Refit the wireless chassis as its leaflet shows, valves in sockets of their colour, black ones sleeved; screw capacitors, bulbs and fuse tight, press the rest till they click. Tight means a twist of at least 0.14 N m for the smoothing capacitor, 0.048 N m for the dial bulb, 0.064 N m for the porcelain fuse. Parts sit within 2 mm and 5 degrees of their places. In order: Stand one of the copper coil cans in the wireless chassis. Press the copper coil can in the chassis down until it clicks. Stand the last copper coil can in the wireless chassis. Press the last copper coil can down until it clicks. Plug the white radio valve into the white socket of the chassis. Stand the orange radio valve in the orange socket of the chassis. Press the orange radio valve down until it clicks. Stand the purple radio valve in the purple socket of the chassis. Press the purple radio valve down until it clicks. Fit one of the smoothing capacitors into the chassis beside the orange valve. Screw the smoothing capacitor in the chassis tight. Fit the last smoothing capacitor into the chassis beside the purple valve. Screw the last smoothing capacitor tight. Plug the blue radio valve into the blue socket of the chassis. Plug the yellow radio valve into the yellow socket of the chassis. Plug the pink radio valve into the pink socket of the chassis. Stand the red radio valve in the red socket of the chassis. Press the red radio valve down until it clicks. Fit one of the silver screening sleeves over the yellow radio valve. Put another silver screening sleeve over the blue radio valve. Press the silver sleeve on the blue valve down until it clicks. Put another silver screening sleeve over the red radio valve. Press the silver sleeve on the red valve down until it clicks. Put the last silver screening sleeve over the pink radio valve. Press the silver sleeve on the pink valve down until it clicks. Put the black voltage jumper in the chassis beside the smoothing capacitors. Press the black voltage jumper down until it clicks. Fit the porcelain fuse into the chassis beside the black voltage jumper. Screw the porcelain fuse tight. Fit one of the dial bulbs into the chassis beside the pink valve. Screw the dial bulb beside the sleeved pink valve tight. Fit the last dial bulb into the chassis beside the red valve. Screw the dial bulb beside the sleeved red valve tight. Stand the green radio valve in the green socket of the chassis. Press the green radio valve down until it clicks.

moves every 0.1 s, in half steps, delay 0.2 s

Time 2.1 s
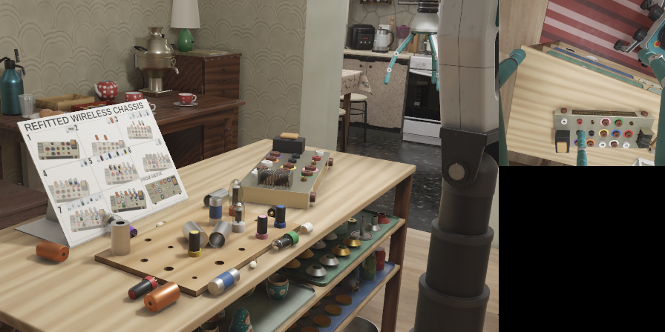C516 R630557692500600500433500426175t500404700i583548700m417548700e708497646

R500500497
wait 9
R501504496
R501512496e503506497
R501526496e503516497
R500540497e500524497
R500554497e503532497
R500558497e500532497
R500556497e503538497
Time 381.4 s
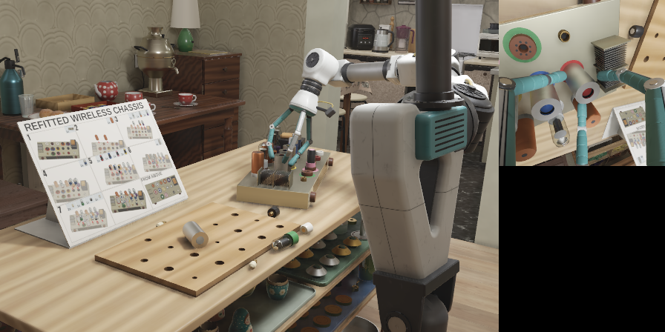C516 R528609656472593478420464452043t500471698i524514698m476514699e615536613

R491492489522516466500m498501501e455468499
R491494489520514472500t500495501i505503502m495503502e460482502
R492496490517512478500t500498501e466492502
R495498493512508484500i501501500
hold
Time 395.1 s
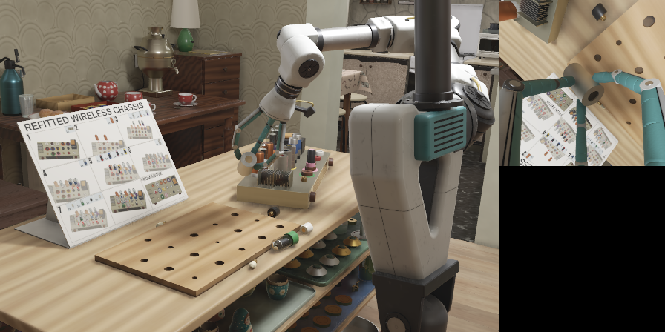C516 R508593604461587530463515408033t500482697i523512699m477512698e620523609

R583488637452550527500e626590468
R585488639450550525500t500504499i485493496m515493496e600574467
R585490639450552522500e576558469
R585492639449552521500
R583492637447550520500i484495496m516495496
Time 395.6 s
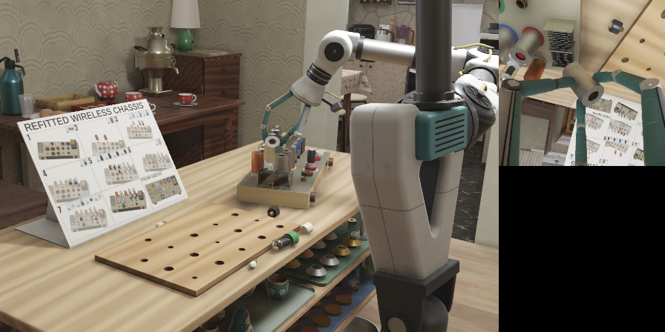C516 R524591631453587515434476428033t500482697i523510698m477510698e645540603

R585490639446550516500i484496496m516496496
R586490640447548514500
R586492640451544510500
R583496637458538508500
R576502625469528504500e449482524
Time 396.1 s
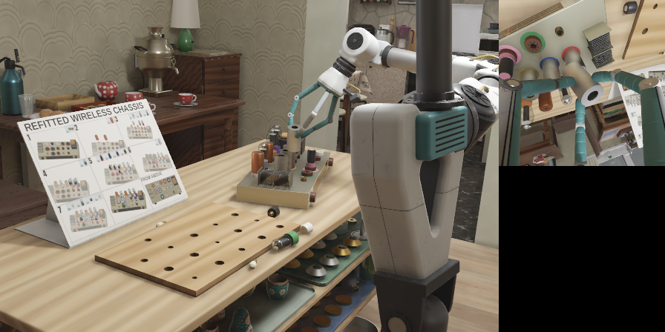C516 R541589659446584499420448469032t500482697i523510698m477510698e647544602

R565510607480518504500e447482525
R548520575490510502500i483497496m516497496
R531528547
R515524522
hold
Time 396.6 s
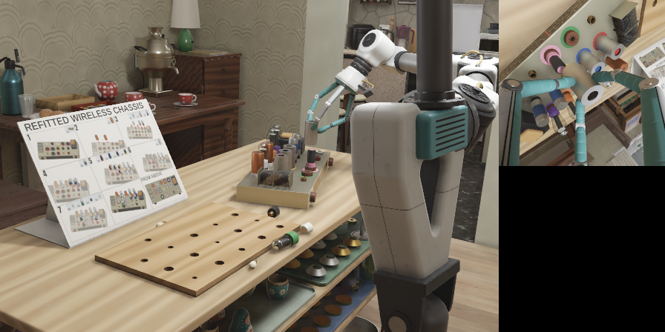C516 R553591679443582493419443488033t500482697i523510699m477510698e640542606

R503506500m517497495
hold
R501502496500502500500i483496495
R501500496
hold
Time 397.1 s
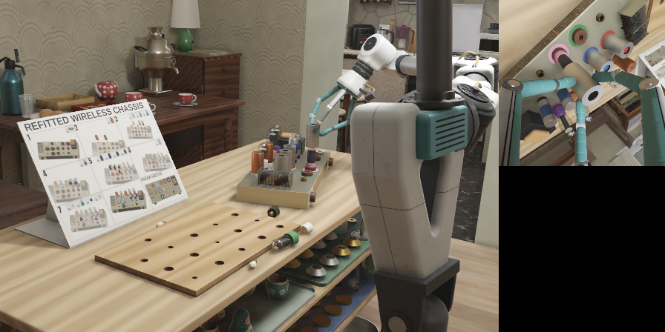C516 R554593681443582493419443488033t500483696i523511699m477511698e638542606

hold
hold
Rt500502499
R500498494i482497495
hold
Rt500502500
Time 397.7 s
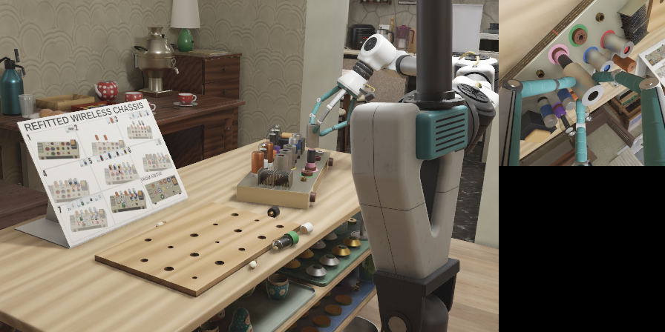C516 R554593681443582493419443489033t500482696i523511699m477511698e639542606

Rm518497495
hold
hold
R500508494499500501500
R500516494
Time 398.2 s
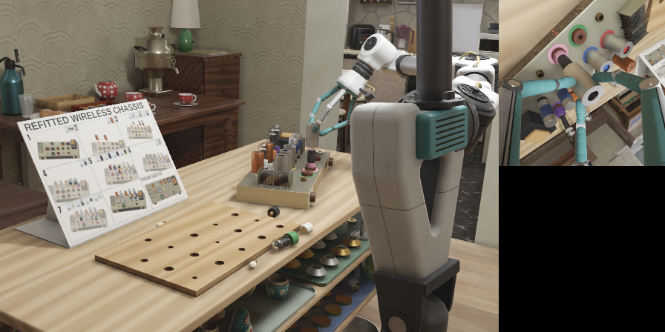C516 R554593681443582493419443489033t500482697i523511699m477511698e639542606

R501526496
R501530496499500501500
R501534496
R500536494
R501536496
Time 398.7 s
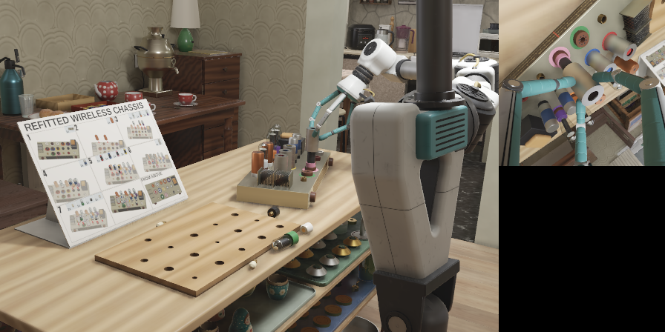C516 R554598681442581492419442489033t500482697i523511699m477511698e639544606

R500536494
R501536496
R500538497t500501500
R500536497m519498495
R500534497
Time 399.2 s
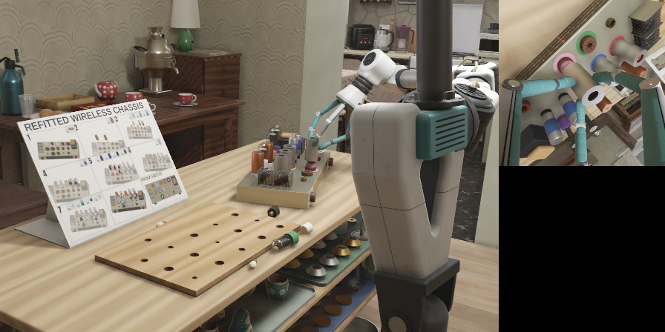C516 R554605681442581492420442489033t500482697i523511699m477511698e639546606

R500528494
R501524496
hold
Ri481497495m518497495
hold
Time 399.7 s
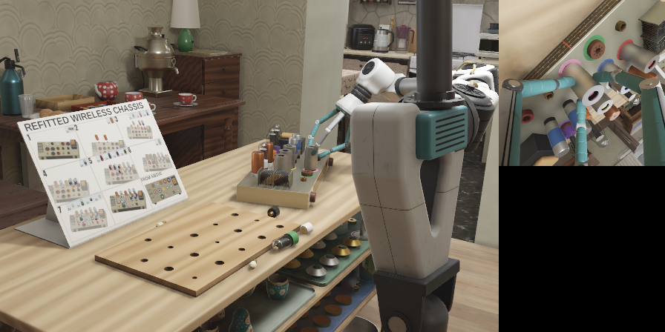C516 R554611681442581492420442489033t500482697i523511699m478511698e639548606

hold
Ri491498498m509498498
Rt500499500i500499500m501500500
Ri501500500m499500500
Rt500498500i501501500m499501500
Rt500497500i501502500m499501500
R498500496t500497500i502502500m498502500
Rt500490501i505504500m494504500
Rt500489502m495504500
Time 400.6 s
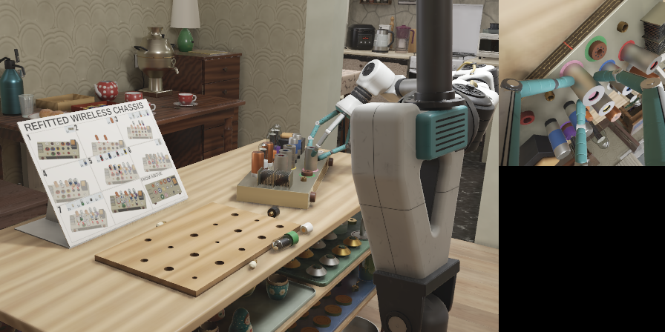C516 R554611681442581492419442489039t500480697i525513699m475513699e639548606

Rt500490502i502503500
Rm500501500
R498498496500500494500t500498501
R496496496502498486500
R488492495504498471500t500499500
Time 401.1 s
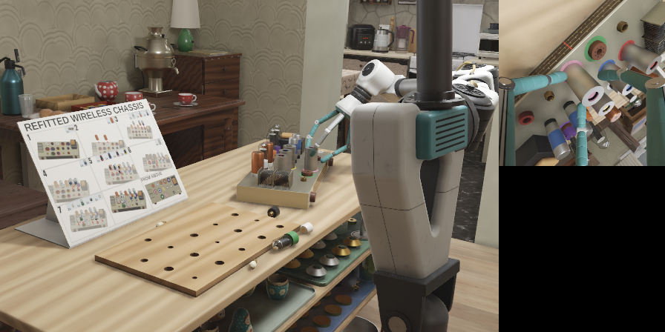C516 R554611681442581492419442489055t500467699i529517699m470517699e639547606

R483488492506498457500
R477484493507500444500t500503500i497499501m503498501
R477482493510500439500t500509498i490495498m510495498
R478484494510500439500t500501500i499499500m501500500e395452524
R481486494510500447500t500503499i496497499m504498499e403462520
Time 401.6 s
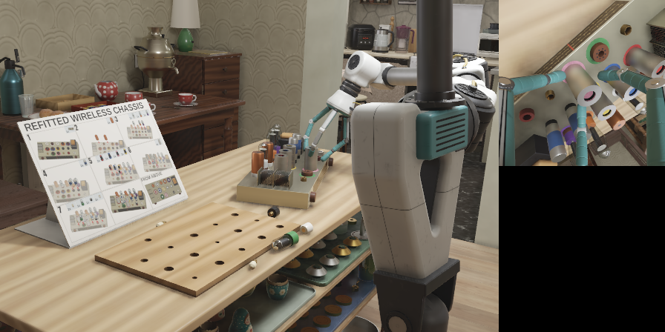C516 R552610680463593494408463487052t500468699i528516699m472516699e628540610

R486490495506500457500t500498501i503501501m498501501
R488492495505500464500i501501501
R491496495504500474500m498501501
hold
R498498496t500504500i496497500m504498500
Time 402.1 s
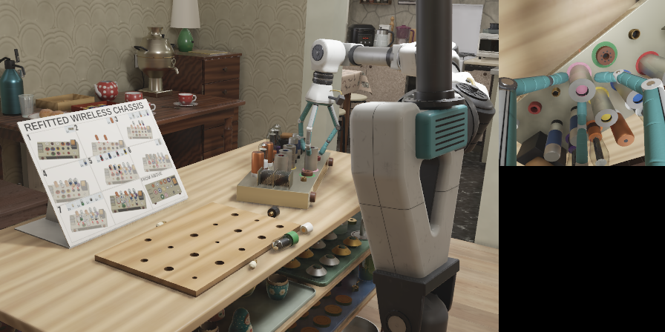C516 R551608680495600499401495486046t500470699i525515699m475514699e613534613

hold
Rt500504500i496497500
Rt500503499i496498499m504498499
Rt500513497i483491495m516490495
Rt500520494i474486490m525485491
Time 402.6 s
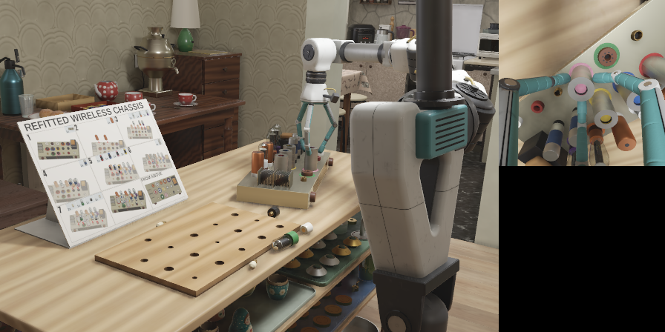C516 R551608680500600500401500486038t500474699i522512700m478513699e611533613

R500504497t500522493i472484489m528484489
R500512497t500522493i472484488m529484488
R501520496t500522493i471483488m530483488
R501526496t500523492i468482486m532481486
R501530496t500527491i464480484m536479484
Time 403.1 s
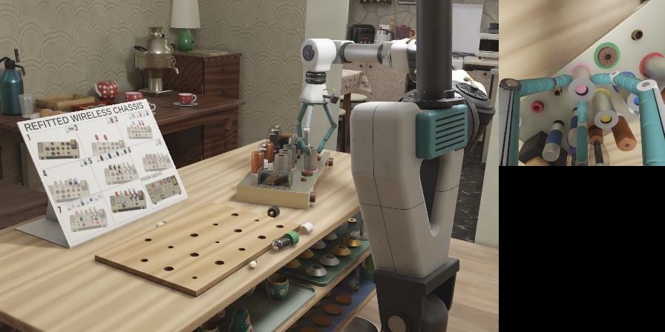C516 R550609680500600500401500486032t500478698i519511699m480512699e611533613

Rt500529489i461478481m539477481
Rt500530489m539478482
Ri462479482
hold
hold
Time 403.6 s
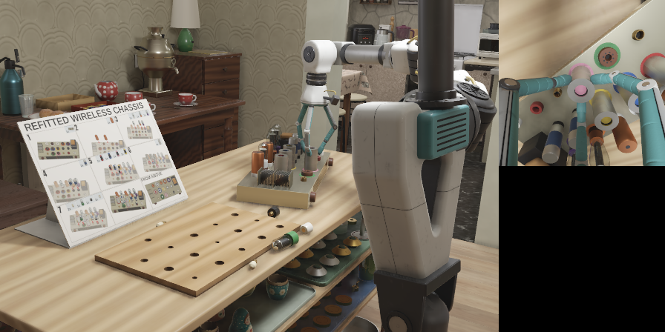C516 R551609680499600501401499486032t500477698i519510698m480511698e611534613

R500514497
R500506497
R500498497
R501492496
R501492496
R500492494
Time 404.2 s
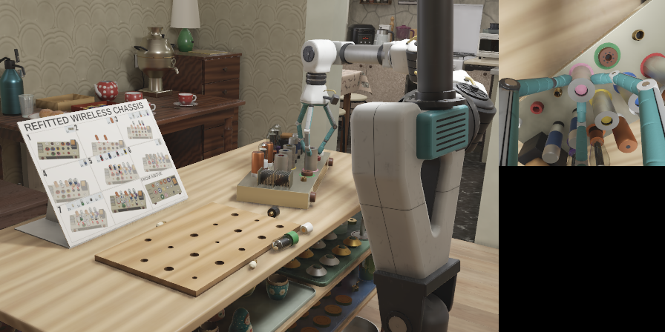C516 R551609680500600500401500486032t500477698i519510698m480511698e611534613

hold
hold
hold
hold
R498490496
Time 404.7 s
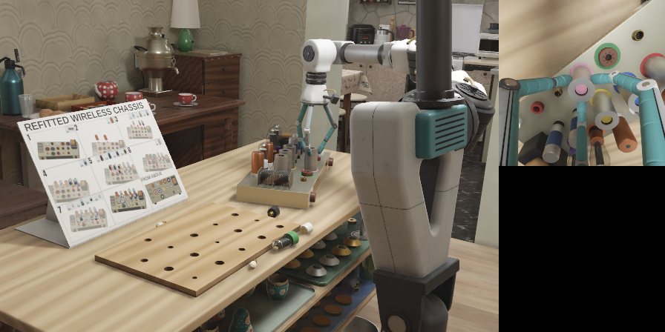C516 R551609680500600500401500486032t500477698i519510698m480511698e612533613

R497488494
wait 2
R498492493t500529490i463480482m537479483
R498496493t500521494i473485489m527484489
Rt500507498i490495497m510495497
Rt500499500i501500500m500501500
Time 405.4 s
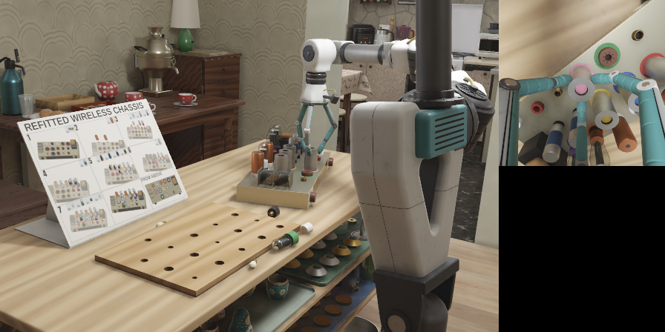C516 R551609680500600500401500486032t500477698i519510698m480511698e612533613

R498496496i501501500m499501500
Rt500499500i502501500m499501500
Ri502502500m499501500
Rt500499499i503502500m498502500
Rt500499499
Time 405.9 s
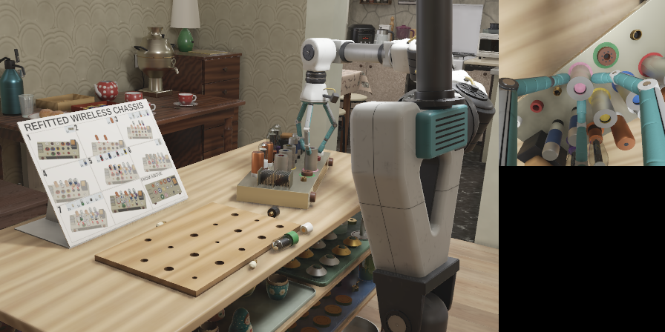C516 R550608680500600500401500486038t500473698i521511699m478512699e611533613

Rt500499499
hold
R503498497
R503488497t500500501i502502500m498501500
R501472496t500499501
R501454496t500498502i502502501
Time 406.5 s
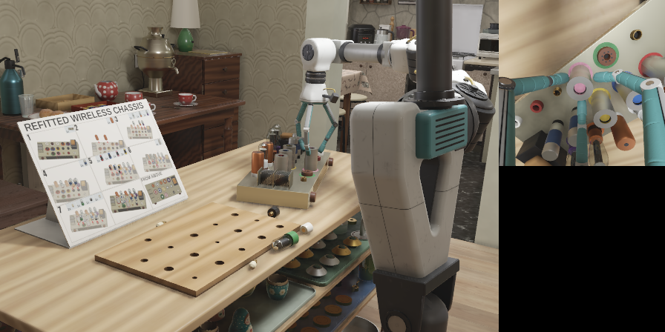C516 R550608680500600500401500486043t500471698i524513699m476514699e611533613

R500444494m499501500
R501446496
R500456494
R501472496i500501500
hold
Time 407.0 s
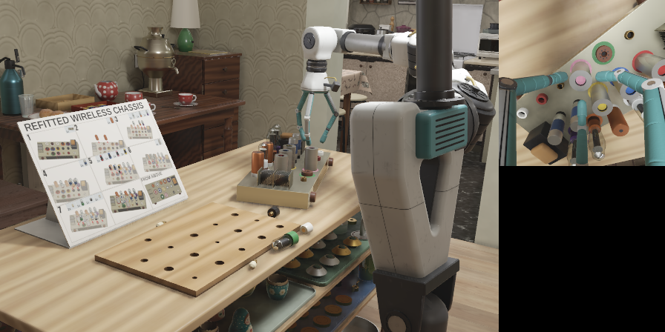C516 R550598680500600500401500486048t500469700i526515700m474515699e611530612

R500494497
hold
hold
hold
hold
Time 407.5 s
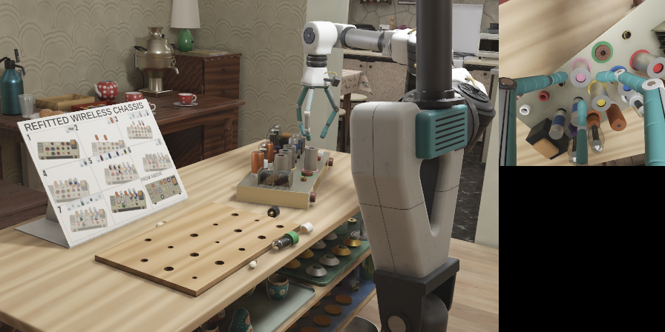C516 R550596680500600500401500486048t500469700i526516700m474515699e610529612

hold
R501504496
R503506497
R503506497
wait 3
B500498500
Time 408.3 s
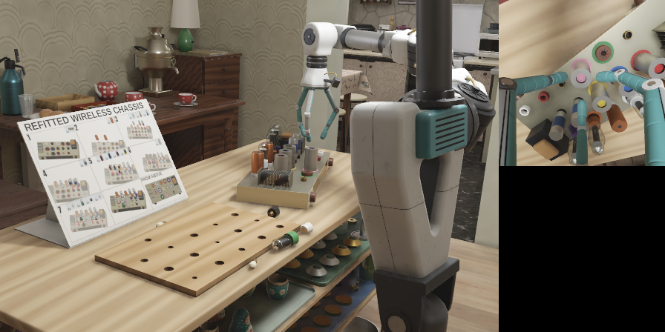C516 R551597680500600500401500486048t500469700i526516700m474515699e610530612

B500493500
B500484500
B500473500
B499462500
B499454500
B499447500
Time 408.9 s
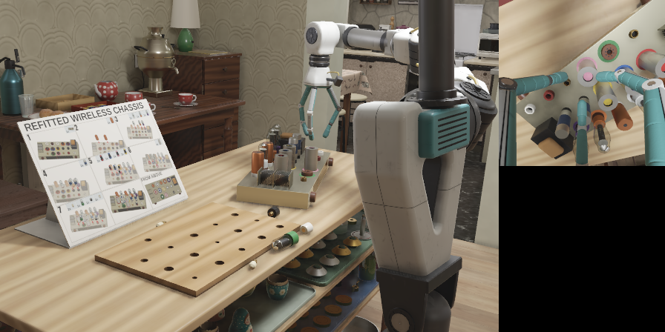C516 R555596685500600501401500486048t500469700i526516700m474515699e617530620

B499443500
B499440500
B499438500
B499438500
B499440500
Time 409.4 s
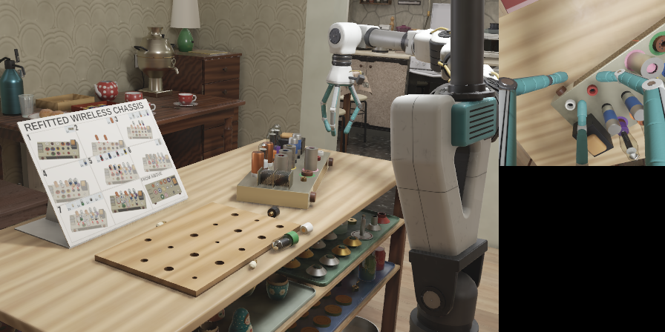C516 R576597708500600500401500486048t500469700i526516700m474515699e638530642

B499445499
B499450499
B500458500
B500466500
B500476500
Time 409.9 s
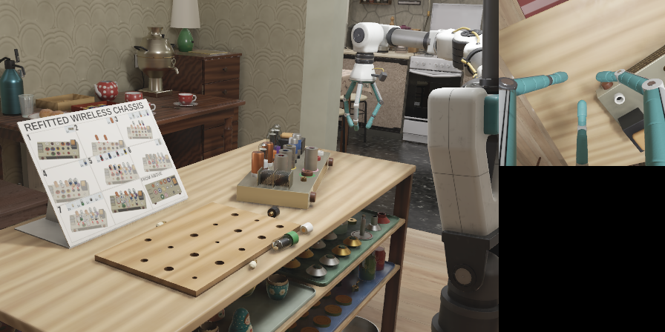C516 R597597729500600500401500486048t500469700i526516700m474515699e657529662

B499486500
hold
hold
hold
hold
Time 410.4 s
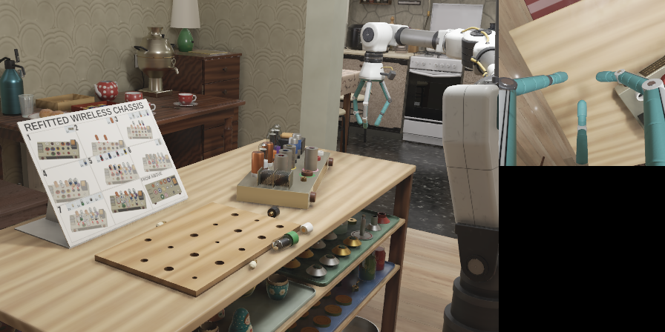C516 R602597736500600500401500486048t500469700i526516700m474515699e662529667

hold
hold
hold
hold
hold
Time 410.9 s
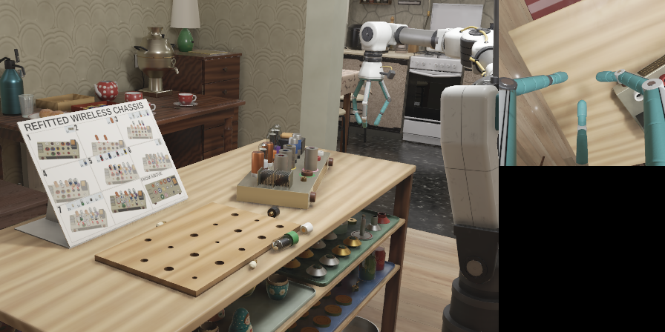C516 R602597735500600500401500486048t500469700i526516700m474515699e662529667

R501478496
R500454494500498500500
R495426488500492500500
R488412478500486500500
R477422457500478500500
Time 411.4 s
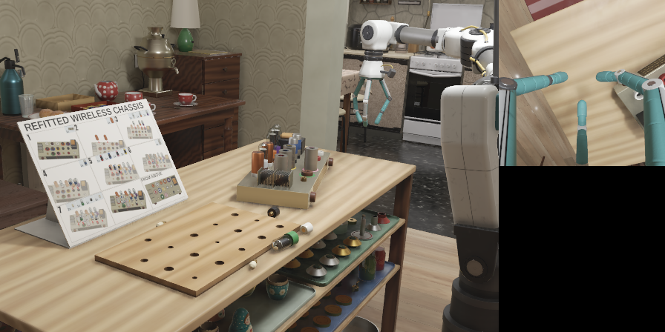C516 R602593735500600500401500485048t500469700i526516700m474515699e661527667

R464440438500470500500
R447470412501456499500
R434490394501444499500
R428504386500434500500
R428510386500428500500t500501500i499499500e500492497
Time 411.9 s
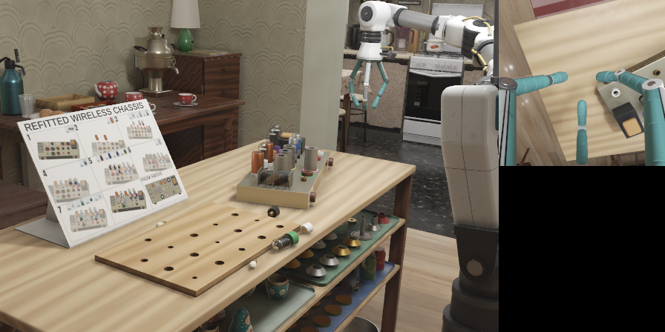C516 R595581725500600501406500466048t500469700i526516700m474515699e662523665

R431512389497424500500i500499500
R433514389499422499500
R432514390497422500500
R432516390499422501500
R432516390499424501500
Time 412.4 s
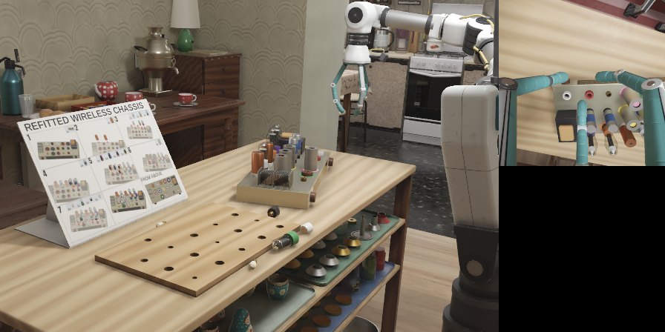C516 R581582703500600501435501424047t500470699i526515700m474515699e661522665

R432516390500424500500m500499501
R432516390500424500500e453492501
R432518390499422499500e452492500
R432518390497424500500m501500500e448492498
R432518390499424501500e445496499
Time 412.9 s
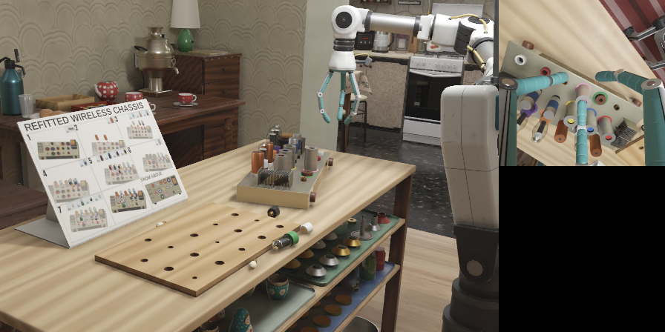C516 R567586682500600501483501401047t500470699i526515700m474515700e653521665

R431518392499424501500e439494496
R432520393500422500500i499500500
R433522392500422500500
R432522393500424500500
R433524392499424501500
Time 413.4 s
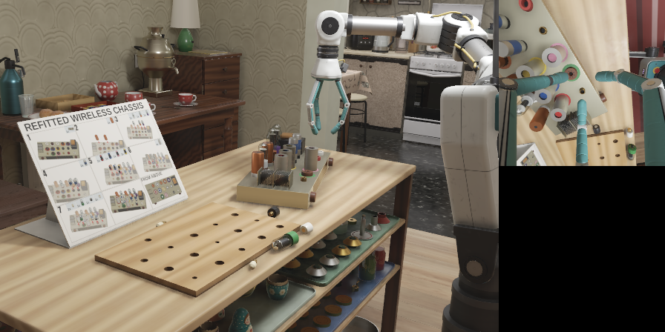C516 R553589660500600500537500407047t500470699i526515700m474515700e640519664

R432526393499424501500
R432528393499424501500
R432532393500424500500t500501500i498499500m502499500e414508479
R433538392500424500500i499500500m501499500e409510472
R432546390500424500500e409514469
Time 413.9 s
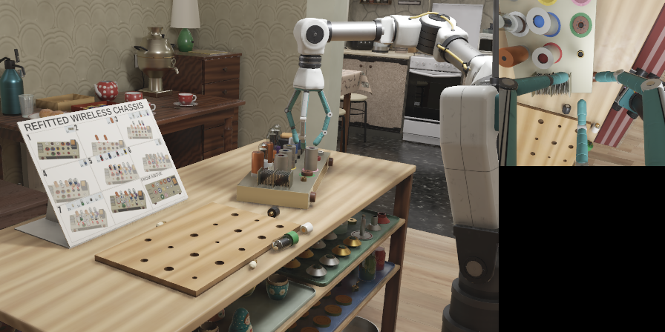C516 R539594639500600500579500439046t500470699i525515700m474515700e623521661

R432562390499428501500i501500500e405528468
R434578394499436501500e406538467
R446594414499452501500e422546473
R463604437499466501500
R478594464
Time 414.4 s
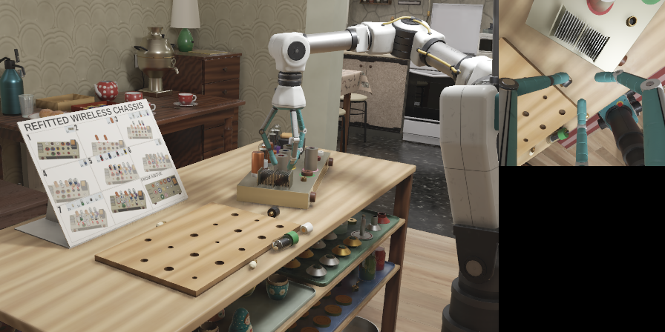C516 R525605618500600500599500484044t500471699i525514700m475514700e603526655

R491576483500490503500
R497546492
R501524496
R501510496
hold
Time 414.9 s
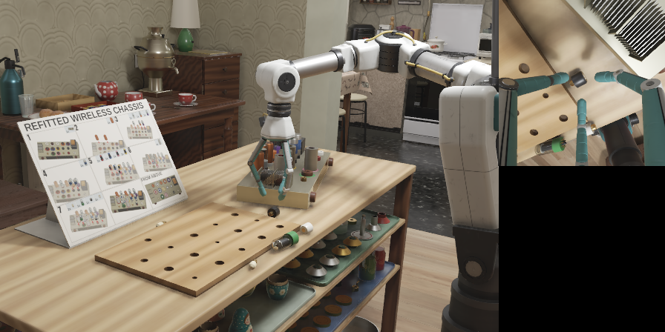C516 R522621612500600500600500496045t500471699i525514700m475514700e599533654

hold
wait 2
R501516499501500499500
R503532500
R504546498
R503548500
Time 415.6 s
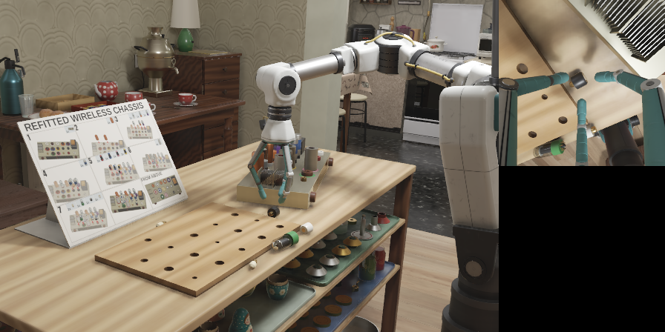C516 R522623612500600500600500496045t500471699i525514700m475514700e598534654

R504542498
R501534499
R500522497
hold
hold
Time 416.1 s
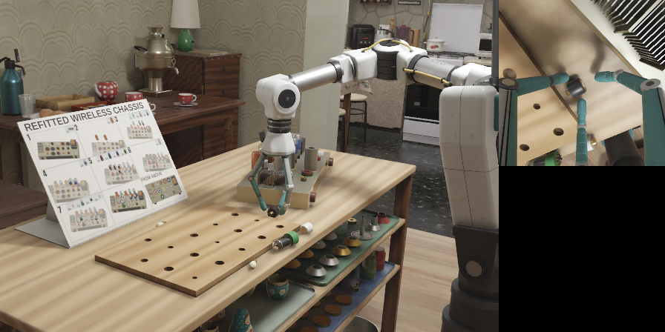C516 R522631612500600500600500496045t500471699i525514700m475514700e598538654

hold
Rt500506500i495497500m506497500
Rt500511500i490494500m510494500
Rt500512500i489494500m511494500
Rt500503499i495498498m505497498
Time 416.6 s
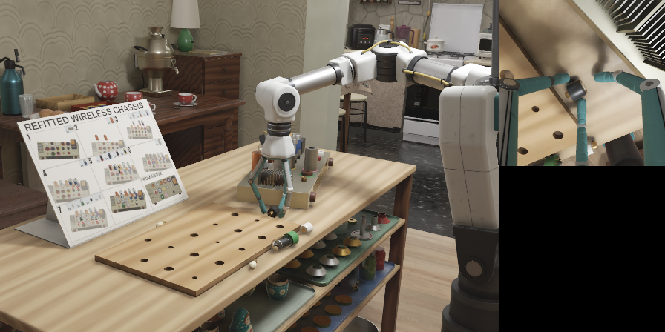C516 R522632612500600500600500496033t500477700i521512700m480511700e597539654

Rt500505498i494497497m509494496
Rt500507497i494496497m510492495
Rt500509498i493496498m509492497
Rt500509498m507490498
R501496499m506489498
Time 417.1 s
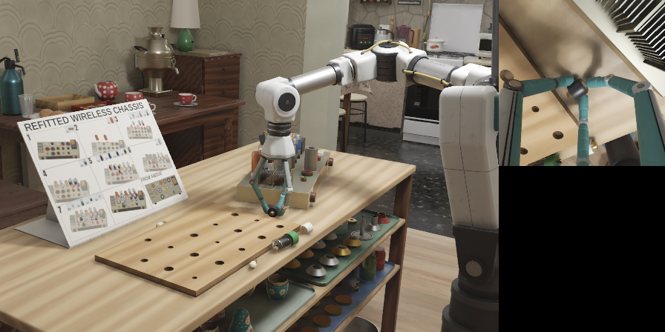C516 R522632612500600500600500496020t500480699i510505697m486512699e597539654

R501486499i499499500m506489497
R500472497
R500458497
R500450497m507488496
R500448497
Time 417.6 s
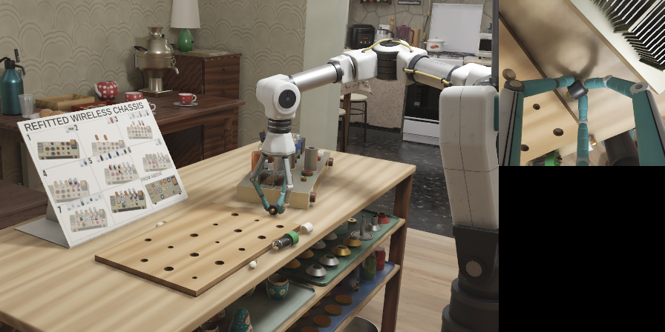C516 R522628612500600500600500496020t500480699i509506697m485511700e598537654

R500458497
hold
R500490497
hold
Rm506488497
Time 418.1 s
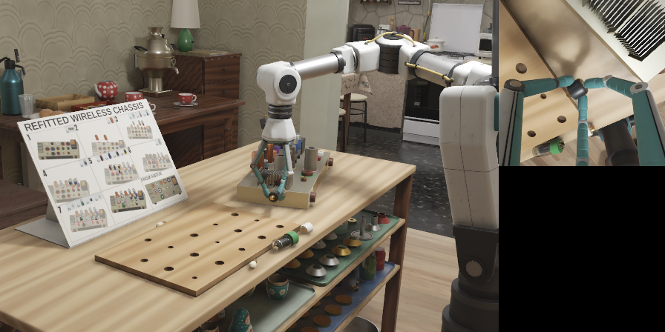C516 R522621612500600500600500496020t500480699i509505697m484511699e599534654

hold
R503498497
R510490495500502500500e509488502
R524480495499506501500e522482509
R551484492496518504500e551478524
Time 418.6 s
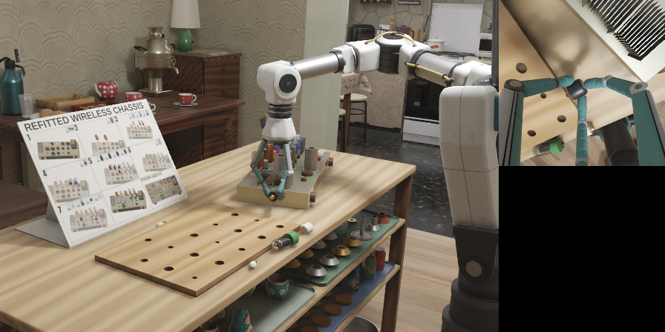C516 R523620612500600500600500496020t500480699i509505697m483510700e599533654

R579496487495532506500e576486539
R605514485490546508500e599496549
R618526483489554509500
R610538483488550508500
R590546484489540506500
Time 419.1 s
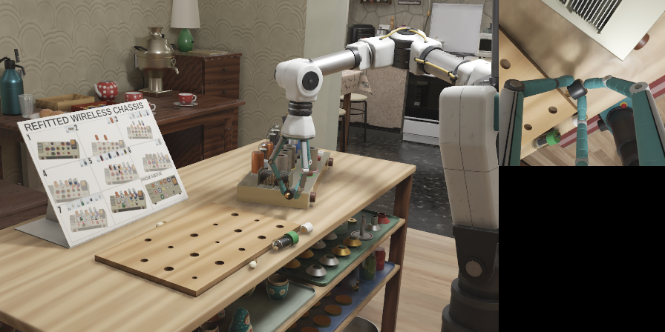C516 R538620610495600497596504474020t500480699i509505697m483510700e614531661

R556552489
R529554491497512500500
R511546494
R501536496
R500522497
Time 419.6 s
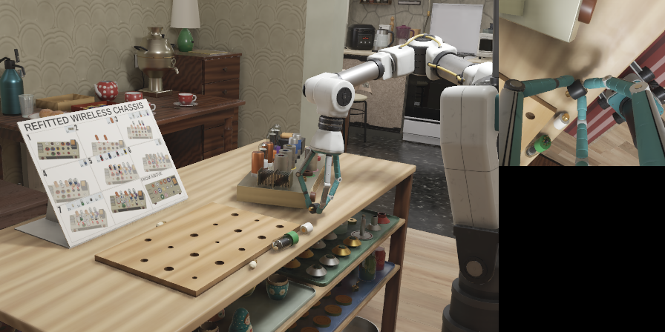C516 R549629608491599493590505457020t500480699i509505697m483510700e623536665

hold
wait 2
R500502497
hold
hold
R499504499
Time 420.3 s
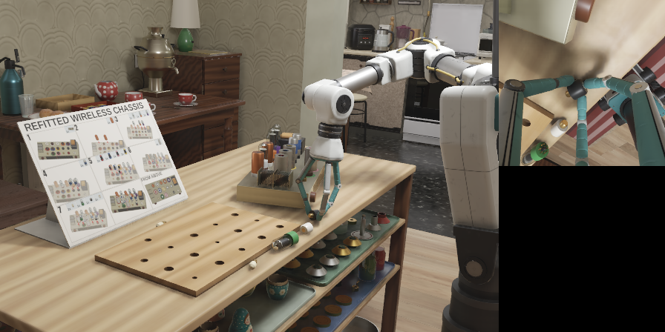C516 R549632608491599493590505457020t500480699i509505697m483510700e622537665

hold
hold
R501502499t500508498i499499499m509489496
hold
hold
